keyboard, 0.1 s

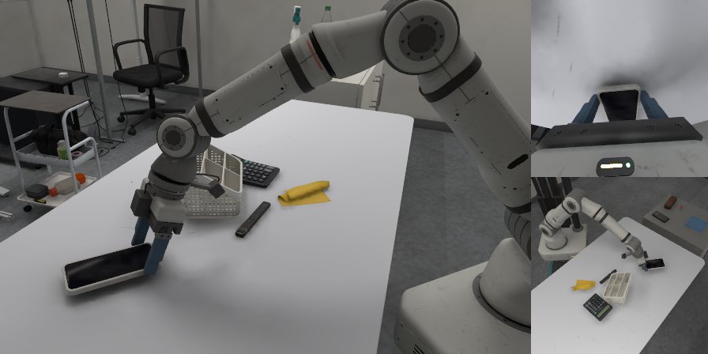R -198 465 590, -34 92 -18, 48 0 -88, 74. Camera 493, 1 46 89, 100 -3 0

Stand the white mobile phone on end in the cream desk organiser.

> a1 r23 w2 j2 x10
